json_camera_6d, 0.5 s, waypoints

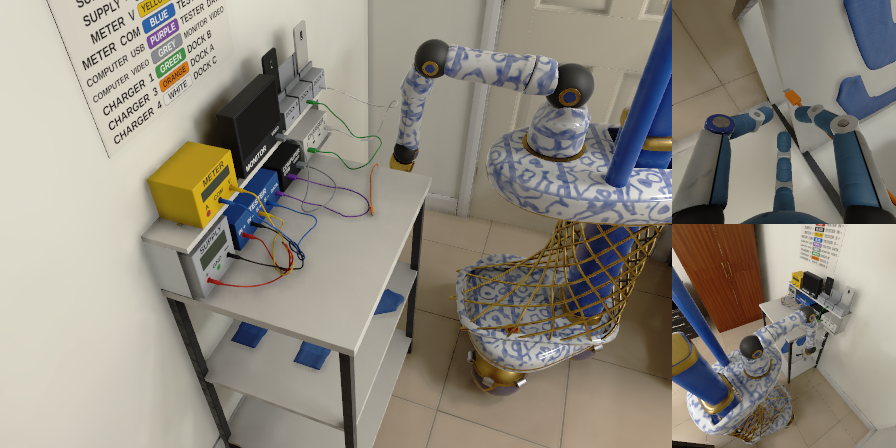R 146 -7 1753, -27 86 44, -88 -4 -47, 29, tips 0 -23 146, 20 11 147, -20 11 147. Base. Camera 1749, -4 -74 -67
{"arm": {"position": [0.146, -0.007, 1.753], "rotation": [0.385, 0.509, -0.770, -0.884, -0.036, -0.466], "gripper": 0.029, "thumb": [0.000, -0.023, 0.146], "index": [0.020, 0.011, 0.147], "middle": [-0.020, 0.011, 0.147]}, "base": [0.000, 0.000, 0.000]}

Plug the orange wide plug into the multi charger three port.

{"arm": {"position": [0.128, 0.049, 1.758], "rotation": [0.329, 0.538, -0.776, -0.912, -0.032, -0.408], "gripper": 0.029, "thumb": [0.000, -0.022, 0.146], "index": [0.019, 0.011, 0.147], "middle": [-0.019, 0.011, 0.147]}, "base": [0.000, 0.000, 0.000]}
